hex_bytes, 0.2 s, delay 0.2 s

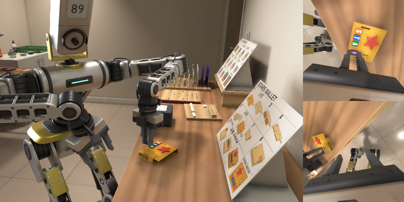R -150 409 668, 27 91 32, -59 42 -69, 70. L -9 448 838, 0 100 0, 76 0 -65, 19. Base. Camera 505, 0 32 95, 100 -1 0

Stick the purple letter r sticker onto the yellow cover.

8008008008008008005C07FC7F4873800800800E8B800800800
